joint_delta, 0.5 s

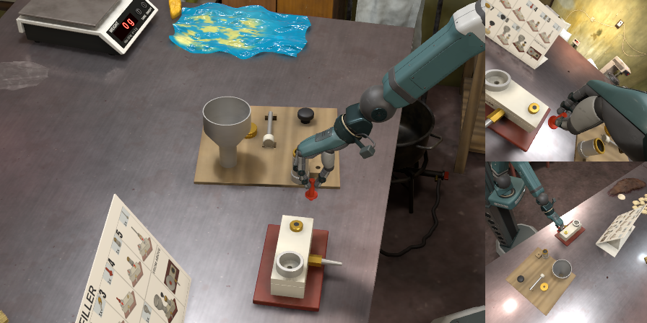R joints 24 16 123 2 8, 537 -193 160, 7 6 -100, 86 -51 3, 4, tips 16 36 124, 24 55 125, 7 56 126. Torso joints 604. Base. Camera 1096 990 1334, -24 -72 -65, -94 33 -1

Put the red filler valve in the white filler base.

R379552412524500496t500509497i499496499m499494497 B500500500
